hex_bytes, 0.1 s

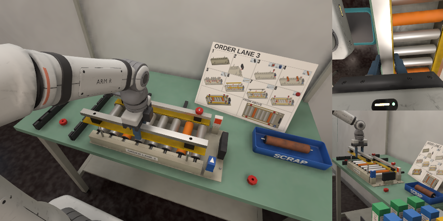R -81 476 375, 0 100 0, 30 0 95, 31. Base. Camera 616, 1 71 71, 100 -1 0

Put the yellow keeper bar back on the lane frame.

800800821800800800FFF800800800
